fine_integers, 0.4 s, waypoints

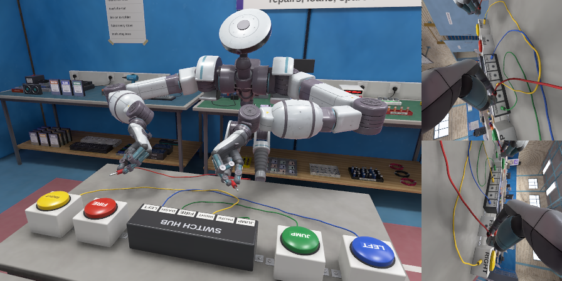R 799 -322 106, 73 -35 -58, 48 88 7, 0, tips 21 43 153, 24 71 154, 9 56 79. L 803 66 111, 72 39 -58, -48 88 -1, 0, tips 21 -44 153, 24 -71 154, 9 -55 79. Camera 1619 204 567, -90 -23 -36, -25 97 0
79925,-32158,10561,5823,21209,-2058,0,2069,4308,15280,2433,7051,15444,864,5551,7893,80278,6570,11108,-5494,21288,2707,0,2104,-4402,15252,2428,-7126,15413,893,-5478,7906

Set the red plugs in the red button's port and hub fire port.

83610,-29926,10897,3228,21540,-656,0,2271,5601,14878,2633,5802,14996,859,5479,7931,83947,-771,11450,-2741,21666,1418,0,2307,-5774,14839,2624,-5842,14939,890,-5430,7955
